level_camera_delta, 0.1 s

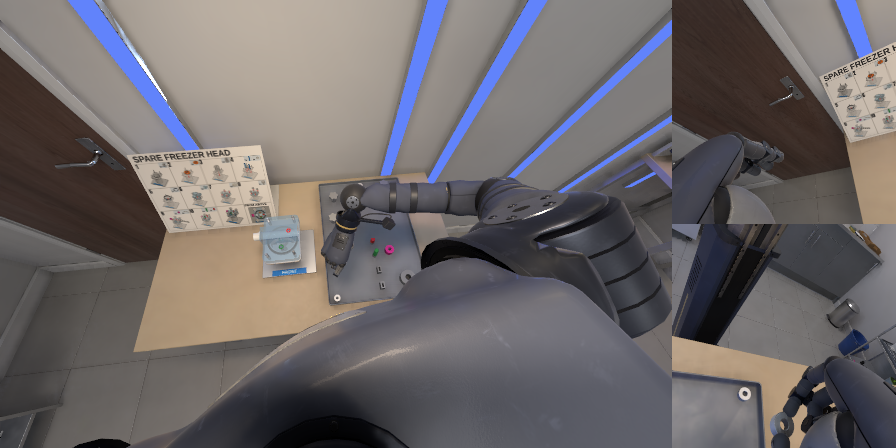R 17 660 211, -1 100 -2, -40 -3 -92, 7, tips 18 31 106, 18 62 108, 6 44 66, -10 42 59, -21 41 53. L -568 257 39, 0 100 0, 48 0 -88, 96, tips 15 12 123, 21 -106 124, 4 -106 125, -13 -107 122, -28 -104 102. Base. Head -29 62. Camera 793, 0 89 46, 100 0 0

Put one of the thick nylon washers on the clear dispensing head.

R455477508500510500496t500502499i501497498m500500500r500500500l500500500 L500500500 B500500500
